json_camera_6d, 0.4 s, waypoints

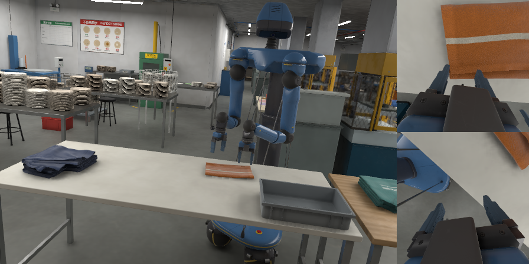R 129 121 2084, -13 97 20, -68 6 -73, 94. L 284 181 1893, -7 97 23, -97 -12 21, 62. Base. Camera 687, 8 -96 -25
{"right": {"position": [0.129, 0.121, 2.084], "rotation": [0.718, 0.234, -0.656, -0.684, 0.061, -0.727], "gripper": 0.094}, "left": {"position": [0.284, 0.181, 1.893], "rotation": [-0.233, 0.213, -0.949, -0.970, -0.121, 0.211], "gripper": 0.062}, "base": [0.000, 0.000, 0.000]}

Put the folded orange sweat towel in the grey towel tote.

{"right": {"position": [0.129, 0.121, 2.084], "rotation": [0.718, 0.234, -0.656, -0.684, 0.061, -0.727], "gripper": 0.094}, "left": {"position": [0.281, 0.185, 1.876], "rotation": [0.245, 0.263, -0.933, -0.966, -0.014, -0.257], "gripper": 0.062}, "base": [0.000, 0.000, 0.000]}
